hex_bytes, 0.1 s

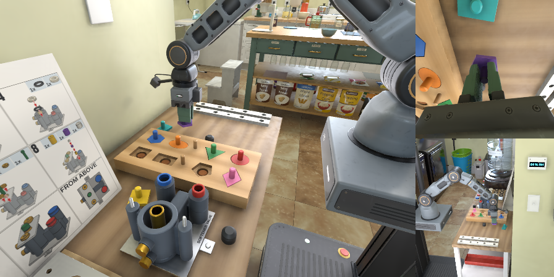R -63 314 614, 0 100 1, 22 -1 98, 13. Base. Camera 380, 1 54 84, 100 -2 0

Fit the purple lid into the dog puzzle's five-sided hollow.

79A7387787FF806824FFF800800800
